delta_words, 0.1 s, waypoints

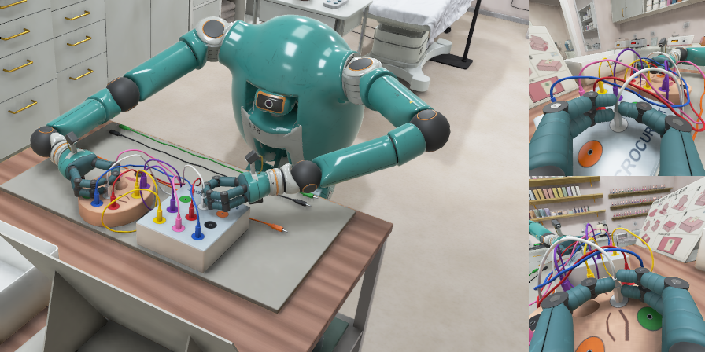R -270 828 1237, 76 4 -65, -65 9 -75, 4, tips 0 -11 129, 12 7 130, -12 12 130. L -63 808 1199, -96 12 -25, -23 14 96, 2, tips 0 10 129, 12 -8 129, -12 -11 130. Base. Camera 912, 5 53 85, 100 -9 0

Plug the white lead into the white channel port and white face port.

R right 1 tipaway 0 open 15t500492500i500510501m500505500 L away 1 tipaway 0 open 17t500509501i500491502m500494500 B500500500
